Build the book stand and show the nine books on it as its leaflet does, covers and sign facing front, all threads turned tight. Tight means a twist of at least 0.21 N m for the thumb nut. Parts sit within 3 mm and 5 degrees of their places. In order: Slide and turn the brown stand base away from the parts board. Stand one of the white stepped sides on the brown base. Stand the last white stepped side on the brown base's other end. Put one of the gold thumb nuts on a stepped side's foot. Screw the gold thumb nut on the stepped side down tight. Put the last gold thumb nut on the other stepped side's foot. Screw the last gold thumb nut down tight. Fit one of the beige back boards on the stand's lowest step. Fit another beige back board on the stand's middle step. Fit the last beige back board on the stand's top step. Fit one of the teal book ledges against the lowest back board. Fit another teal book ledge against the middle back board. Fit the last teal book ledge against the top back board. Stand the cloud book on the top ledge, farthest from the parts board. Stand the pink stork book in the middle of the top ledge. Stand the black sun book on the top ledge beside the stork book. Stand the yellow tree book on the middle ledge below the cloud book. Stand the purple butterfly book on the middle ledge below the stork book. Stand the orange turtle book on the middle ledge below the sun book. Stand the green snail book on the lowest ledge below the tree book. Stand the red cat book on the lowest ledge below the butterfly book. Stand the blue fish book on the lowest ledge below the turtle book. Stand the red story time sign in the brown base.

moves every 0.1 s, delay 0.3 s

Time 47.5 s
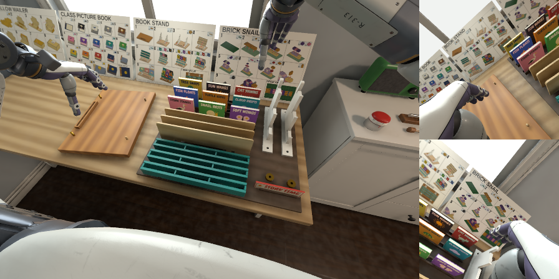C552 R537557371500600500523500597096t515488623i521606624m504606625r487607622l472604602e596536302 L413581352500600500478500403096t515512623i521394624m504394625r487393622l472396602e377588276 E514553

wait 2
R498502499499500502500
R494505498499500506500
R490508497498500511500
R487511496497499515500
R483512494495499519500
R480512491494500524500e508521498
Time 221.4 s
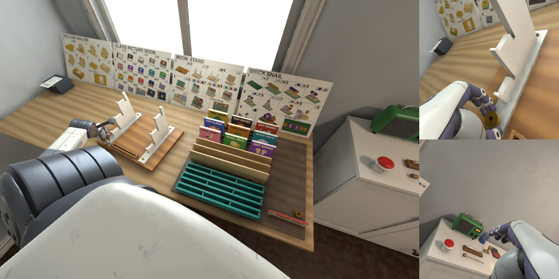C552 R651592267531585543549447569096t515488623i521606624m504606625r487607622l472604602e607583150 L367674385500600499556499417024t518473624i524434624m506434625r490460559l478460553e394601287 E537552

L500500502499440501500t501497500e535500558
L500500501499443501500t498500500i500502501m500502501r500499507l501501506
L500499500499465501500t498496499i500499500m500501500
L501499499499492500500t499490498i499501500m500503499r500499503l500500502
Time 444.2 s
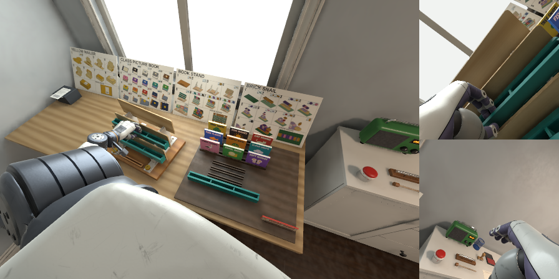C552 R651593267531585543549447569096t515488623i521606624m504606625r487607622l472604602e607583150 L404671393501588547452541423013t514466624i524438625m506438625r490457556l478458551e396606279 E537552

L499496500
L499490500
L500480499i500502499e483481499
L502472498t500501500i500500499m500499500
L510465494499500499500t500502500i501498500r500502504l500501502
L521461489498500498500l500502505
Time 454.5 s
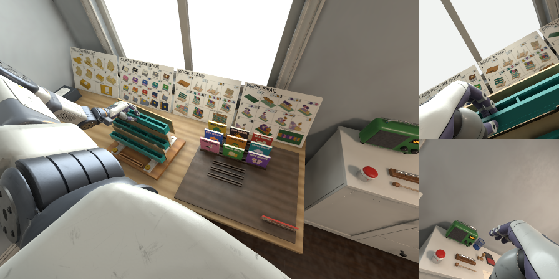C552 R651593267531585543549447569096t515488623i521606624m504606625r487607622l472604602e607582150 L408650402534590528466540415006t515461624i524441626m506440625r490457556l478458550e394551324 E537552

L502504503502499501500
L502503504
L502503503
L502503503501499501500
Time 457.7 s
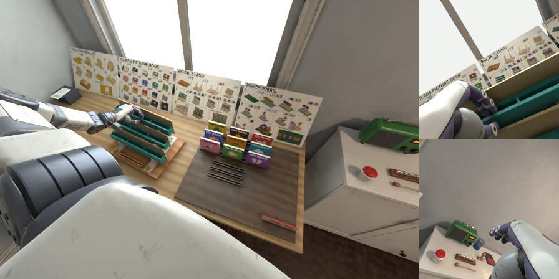C552 R651593267531585543549447569096t515488623i521606624m504606625r487607622l472604602e607582150 L410656405532589533468543416013t515465624i525437626m506436625r490457556l478458550e390563318 E537552

hold
L499494500
L500487500
L502478500t500502500m500501500r500500501l500500501
L504474499m500503500r500502504l500502504
L503481500t500502500r500501503l501503504
Re500500500 L501491500i499501499r500502506l500501504e503489504
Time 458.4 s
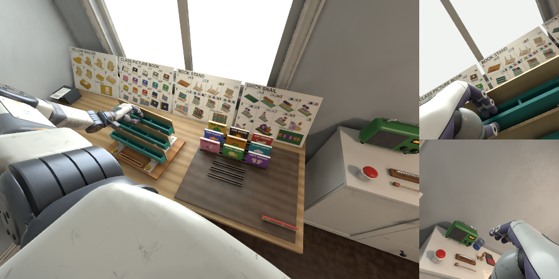C552 R651593267531585543549447569096t515488623i521606624m504606625r487607622l472604602e607582150 L409654405532589533468543416014t515465624i524437626m506436625r490457556l478458550e391559320 E537552

Lt500501500l500500502e496502494
Lr500500504l500500502
Re500500500 Lr500500502l501500502e495503494
Lr500500502
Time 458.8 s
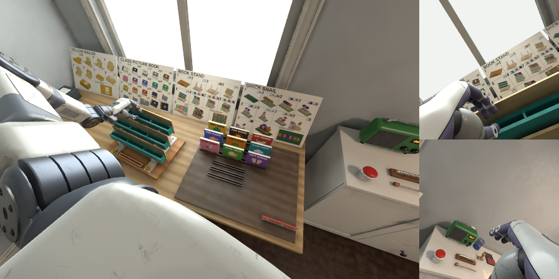C552 R651593267531585543549447569096t515488623i521606624m504606625r487607622l472604602e607582150 L410646405531589533468543416014t515467624i524438626m506439625r490459560l478461555e395548326 E537552

Lr500500502l500500502
Re500500500 Ll500500502e497502496
Lr500500501
hold
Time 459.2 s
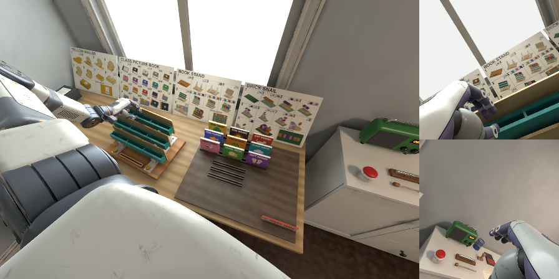C552 R651593267531585543549447569096t515488623i521606624m504606625r487607622l472604602e608583150 L410646405532589533468543416014t515468624i523439625m506439625r490460565l478460557e394549324 E537552

Re500500499 Ll501501501e498502497
hold
hold
hold
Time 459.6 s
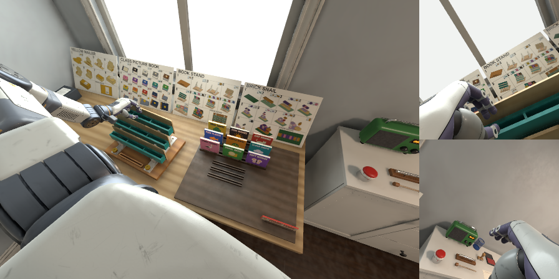C552 R651593267531585543549447569096t515488623i521606624m504606625r487607622l472604602e607583150 L410646405532589533468543416014t515468624i524439625m506439625r490460566l478460559e393550323 E537552

Le497501498
hold
hold
Re499500500 Le498502497
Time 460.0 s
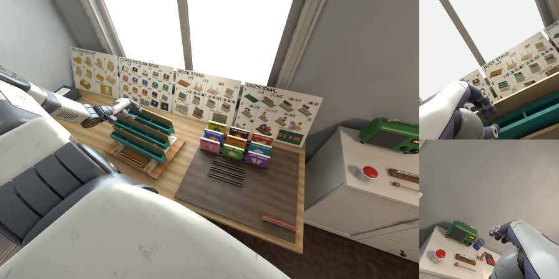C552 R651593267531585543549447569096t515488623i521606624m504606625r487607622l472604602e607582150 L410646405532589533468543416014t515468624i524439625m506439625r490460566l479461560e392550322 E537552

hold
hold
hold
Re500500500 Le498502497
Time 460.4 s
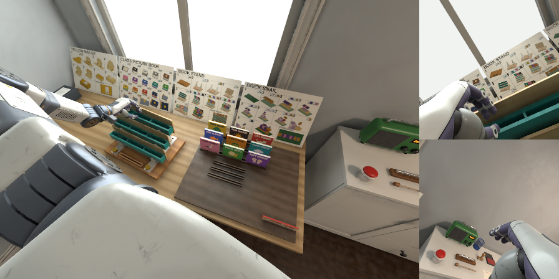C552 R651592267531585543549447569096t515488623i521606624m504606625r487607622l472604602e607582150 L410646404532589533468543416014t515468624i524439625m506439625r490460566l479461560e391550321 E537552

hold
hold
hold
Re500500500 Le497502496
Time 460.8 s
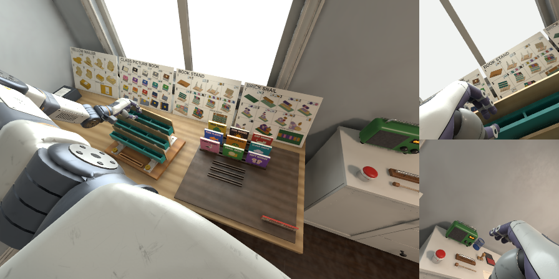C552 R651593267531585543549447569096t515488623i521606624m504606625r487607622l472604602e607583150 L410647405532589533468543416014t515468624i524439625m506439625r490460566l479461560e391551320 E537552

hold
hold
Re500500501 Le497503496
hold
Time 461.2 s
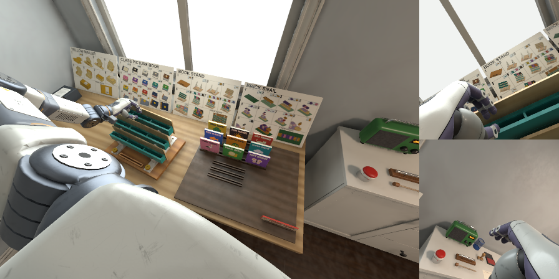C552 R651593267531585543549447569096t515488623i521606624m504606625r487607622l472604602e607583150 L410647405532589533467543416014t515468624i524439625m506439625r490460566l479461560e390552320 E537552

hold
Re500500500 L501499499t500505500i500495500m500494500e496503494
L509489497499500501500e488501481
L520477495e482498471
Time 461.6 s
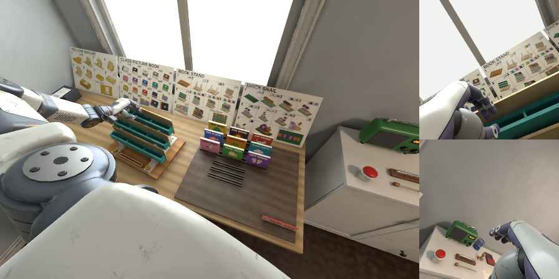C552 R651593267531585543549447569096t515488623i521606624m504606625r487607622l472604602e607583150 L410646405532589533468543416014t515468624i524439625m506439625r490460566l479461560e389553318 E537552

L534474492500499503500t500502500
L545479490500499504500
L546488490499499504500
L537495493499499503500
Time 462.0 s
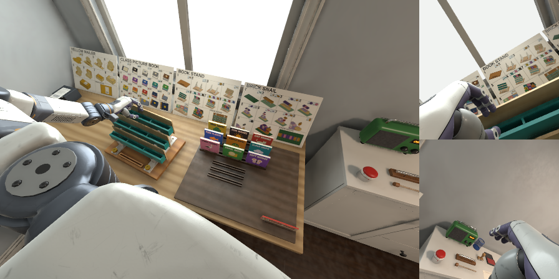C552 R651593267531585543549447569096t515488623i521606624m504606625r487607622l472604602e607583149 L414643404531589532467542415024t515472624i524434625m506433625r490460566l479461560e385553311 E537552

L529499495
L528500495500500501500e500545480
L527500495499500502500e503532490
L524499497e503511502
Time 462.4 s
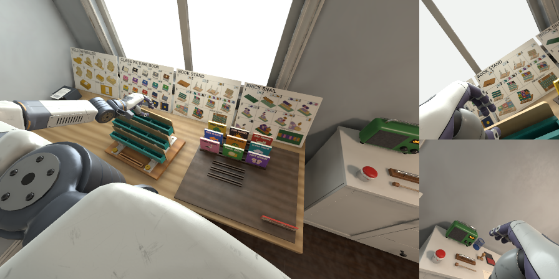C552 R651593267531585543549447569096t515488623i521606624m504606625r487607622l472604602e607583150 L429637401525591532467540414025t515473624i524434625m506433625r490460566l479461560e381558302 E537552

L521498498500500502500e502491512
L519499498e502481517
L519499498500500501500e504479520
L519499498e505482519
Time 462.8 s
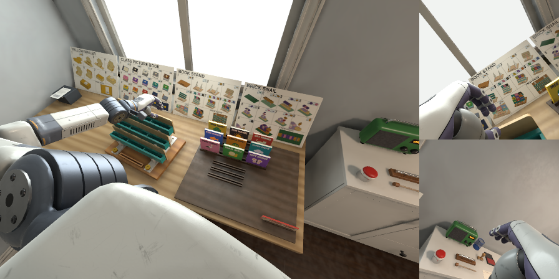C552 R651593267531585543549447569096t515488623i521606624m504606625r487607622l472604602e608583150 L440637399523592531466538414025t515473624i524434625m506433625r490460566l479461560e382571298 E537552

L526499497499499502500e509482525
L540499496499499503500e517476538
L555498497499499504500
L562498498499499504500
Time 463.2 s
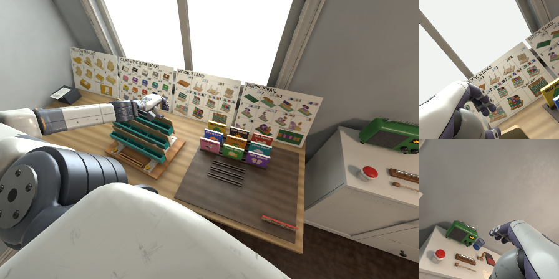C552 R651593267531585543549447569096t515488623i521606624m504606625r487607622l472604602e607583150 L448636398522592532465537414025t515473624i524434625m506433625r490460566l479461560e383564305 E537552

L562498499499498505500
L562499499499498505500
L561499501499499505500
L561498503499499505500e556493540
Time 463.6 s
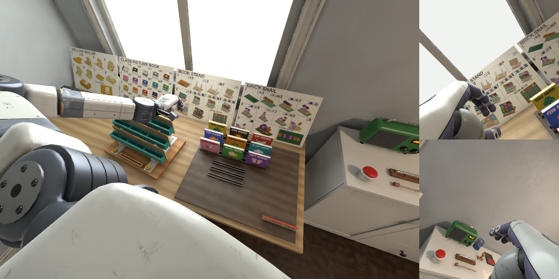C552 R651593267531585543549447569096t515488623i521606624m504606625r487607622l472604602e607583150 L467636397517594531465535413025t515473624i524434625m506433625r490460566l479461560e392554323 E537552

L561498505499499505500e553504532
L560498505499499505500e548512525
L560498507499499504500e549514522
Re500501500 L561498508499499504500e554511519
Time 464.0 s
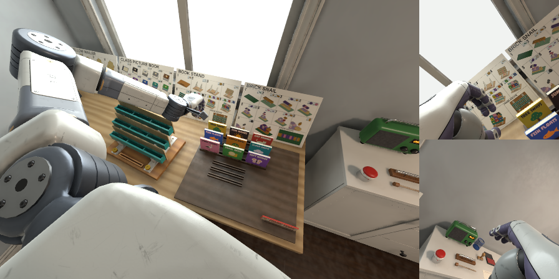C552 R651593267531585543549447569096t515488623i521606624m504606625r487607622l472604602e607583150 L491635398510595530465531412025t515473624i524434625m506433625r490460566l479461560e414547343 E537552

L561498510499499504500
L560498511499499505500
L559499512499499505500
L558501513500499504500e565504503
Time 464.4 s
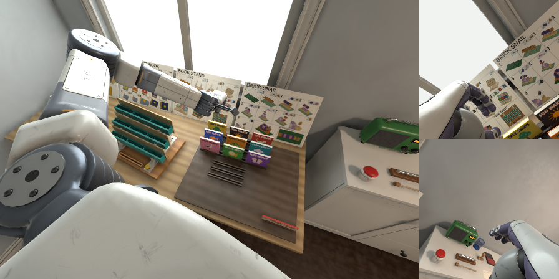C552 R651592267531585543549447569096t515488623i521606624m504606625r487607622l472604602e608582150 L515634401503596528464527411025t515473624i524434625m506433625r490460566l479461560e435551352 E537552

L549507512500499503500
L533516508500499502500
L515519504
L504512502
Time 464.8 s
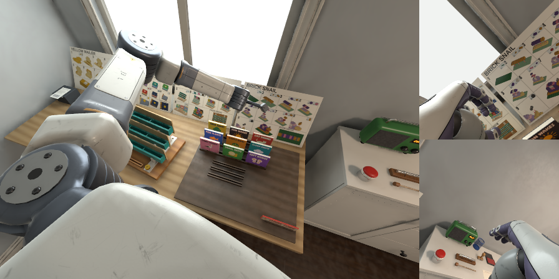C552 R651592267531585543549447569096t515488623i521606624m504606625r487607622l472604602e607582150 L538634406497596526464523410025t515473624i524434625m506433625r490460566l479461560e459552356 E537552

hold
L499500500
hold
hold
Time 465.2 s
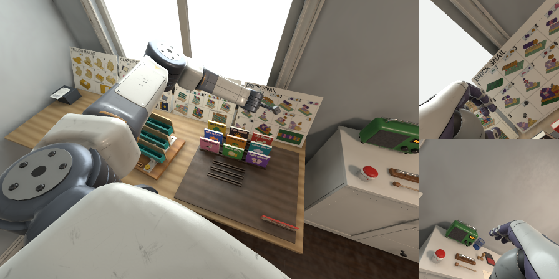C552 R651592267531585543549447569096t515488623i521606624m504606625r487607622l472604602e607582150 L547640408494596526464522409025t515473624i524434625m506433625r490460566l479461560e471557355 E537552

hold
L500500501
L499500502
hold
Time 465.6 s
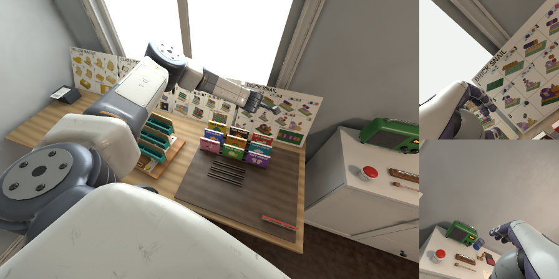C552 R651592267531585543549447569096t515488623i521606624m504606625r487607622l472604602e607583150 L547640408495596526464523409025t515473624i524434625m506433625r490460566l479461560e471557355 E537552

hold
hold
R500501500 L500502500
R500506500e500505500 L500507500e502504500
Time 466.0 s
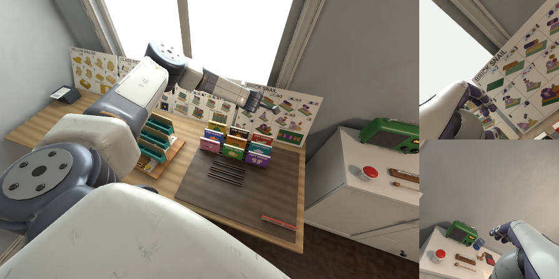C552 R651592267531585543549447569096t515488623i521606624m504606625r487607622l472604602e607582150 L547640409495596526464523409025t515473624i524434625m506433625r490460566l479461560e471557355 E537552

R500515500e500514500 L500515500e502513500
R500524500e500522500 L501523500e501522500
R500528500e499526500 L501528500e501527500
R500529500e498527500 L501529500e501528499
R500527500e499525500 L500526500e501526500
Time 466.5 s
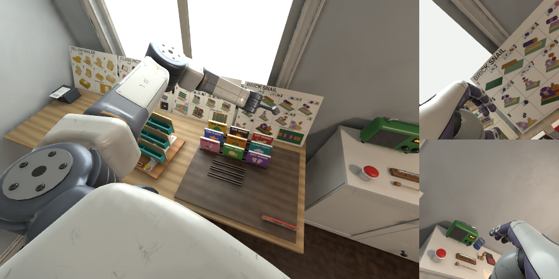C552 R651593267531585543549447569096t515488623i521606624m504606625r487607622l472604602e607583150 L547641409495596526464523409025t515473624i524434625m506433625r490460566l479461560e472557355 E537552

R500524500e500524500 L500524500e500524500
R500523500e500524500 L499523500e500524500
R500520500e501522501 L500520500e499521500
R500513500e502517500 L500513500e499515501
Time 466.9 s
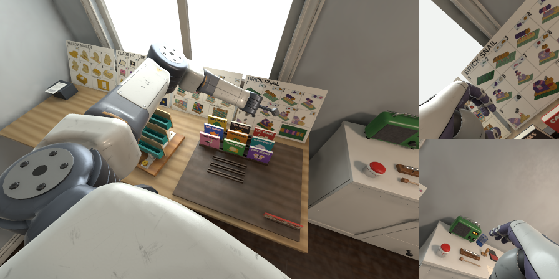C552 R651594267531585543549447569096t515488623i521606624m504606625r487607622l472604602e607583150 L547643409495596526464523409025t515473624i524434625m506433625r490460566l479461560e472558355 E537552

Le498505500
Re501501500 Le500502500
R500500500
hold
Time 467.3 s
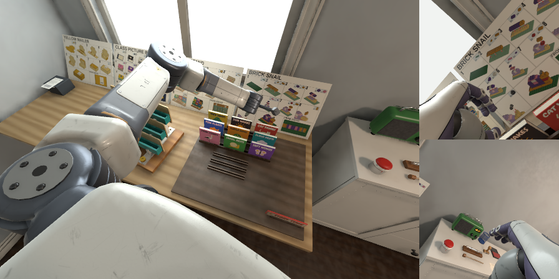C552 R651593267531585543549447569096t515488623i521606624m504606625r487607622l472604602e607583150 L547641409495596526464523409025t515473624i524434625m506433625r490460566l479461560e472557355 E537552

hold
L504491496500500501500
L509484490
L520487477499500502500
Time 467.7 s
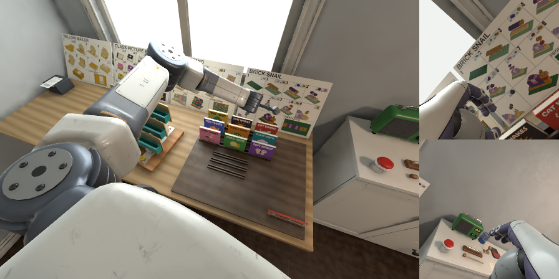C552 R651592267531585543549447569096t515488623i521606624m504606625r487607622l472604602e608582150 L547640409495596526464523409025t515473624i524434625m506433625r490460566l479461560e472557355 E537552

L529500466499499504500e529500494
L536511459499499505500e540505490
L537516459499499504500
L531525465499499503500
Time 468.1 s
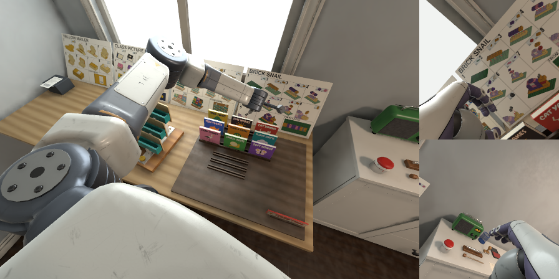C552 R651592267531585543549447569096t515488623i521606624m504606625r487607622l472604602e608582150 L551636405494596526464522409025t515473624i524434625m506433625r490460566l479461560e473555355 E537552

L523530472500499503500
L513531483
L506524493e514515491
L501514499
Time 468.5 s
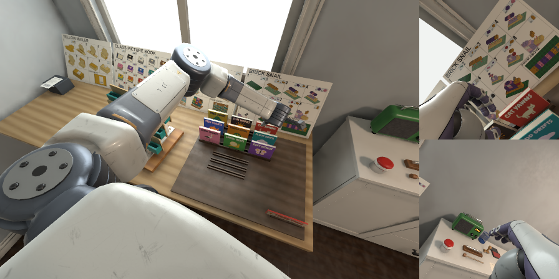C552 R651593267531585543549447569096t515488623i521606624m504606625r487607622l472604602e607582150 L564642389488596524464519409025t515473624i524434625m506433625r490460566l479461560e488559351 E537552

hold
hold
hold
hold
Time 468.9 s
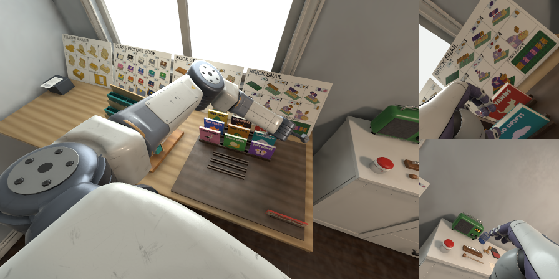C552 R651593267531585543549447569096t515488623i521606624m504606625r487607622l472604602e607583150 L568652385486596524464518408025t515473624i524434625m506433625r490460566l479461560e495566347 E537552

Le495506501
Le490517501
Le485527500
Le484530498
Le485529497
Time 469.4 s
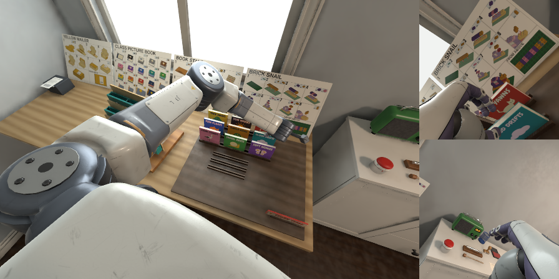C552 R651593267531585543549447569096t515488623i521606624m504606625r487607622l472604602e607583150 L568652385486596525464518408025t515473624i524434625m506433625r490460566l479461560e495567347 E537552

Le487530494
Le488530492
Le490530490
Le492530488
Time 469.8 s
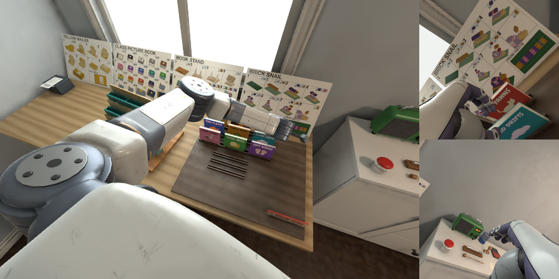C552 R651593267531585543549447569096t515488623i521606624m504606625r487607622l472604602e607582150 L568652385486596524464518408025t515473624i524434625m506433625r490460566l479461560e489577346 E537552

Le493530486
Le495529484
Le497528482
Le499527480
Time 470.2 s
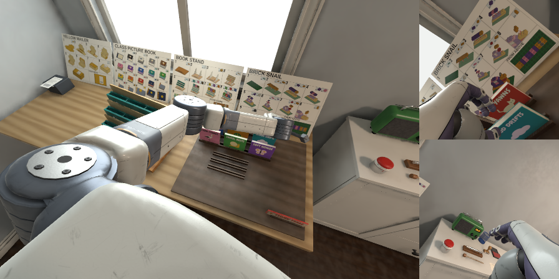C552 R651593267531585543549447569096t515488623i521606624m504606625r487607622l472604602e607582150 L568652385486596524464518408025t515473624i524434625m506433625r490460566l479461560e485589343 E537552

Le501526479
Le502525477
Le504524476
L501500500e506522475
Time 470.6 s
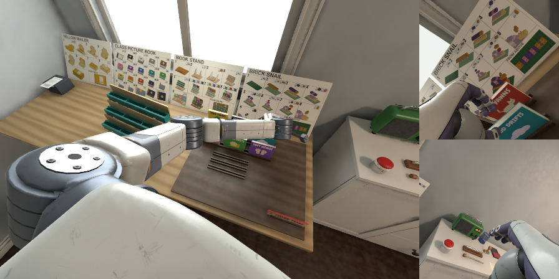C552 R651593267531585543549447569096t515488623i521606624m504606625r487607622l472604602e607582150 L568652385486596524464518408025t515473624i524434625m506433625r490460566l479461560e484600336 E537552

Le508521473
L500500500e508517476
Le505510485
hold
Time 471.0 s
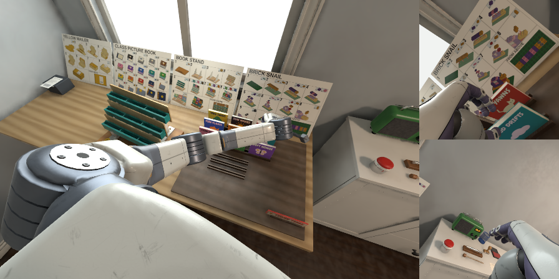C552 R651593267531585543549447569096t515488623i521606624m504606625r487607622l472604602e607582150 L568652385486596524464518408025t515473624i524434625m506433625r490460566l479461560e486610326 E537552

hold
hold
L500507500
L500513500500500499500
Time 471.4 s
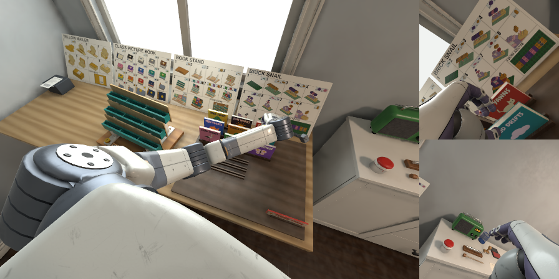C552 R651593267531585543549447569096t515488623i521606624m504606625r487607622l472604602e607582150 L568652385486596524464518408025t515473624i524434625m506433625r490460566l479461560e488614320 E537552

L500517499
L501516500t500495500i500504500m500504500
L500515500
L500512500t500495500i500504500m500505500
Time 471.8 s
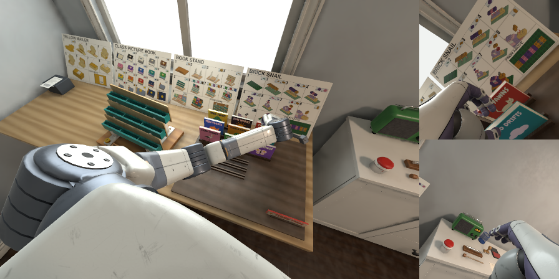C552 R651593267531585543549447569096t515488623i521606624m504606625r487607622l472604602e607582150 L568655385486596524464518408025t515473624i524434625m506433625r490460566l479461560e488614320 E537552

L500507500t500496500i500504500m500505500
Lt500496500i500504500m500505500
Lt500496500i500504500m500505500
Lt500501500i500504500m500505500
